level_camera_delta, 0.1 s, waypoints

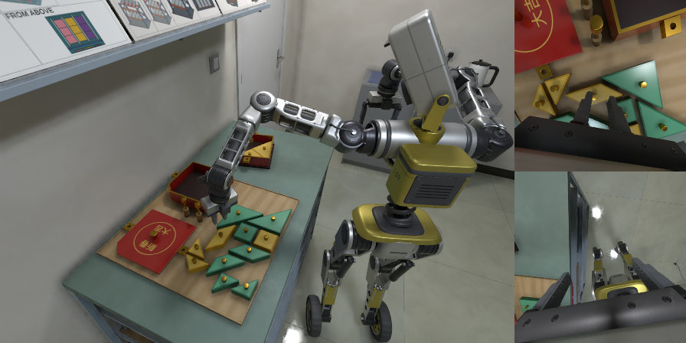R 488 511 972, 0 100 0, 100 0 -6, 110. L -118 710 632, -9 99 14, 82 -1 58, 28. Base. Camera 1664, 1 62 78, 100 -2 0

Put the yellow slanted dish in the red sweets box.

R499500500 L498500486499500501500 B500500500
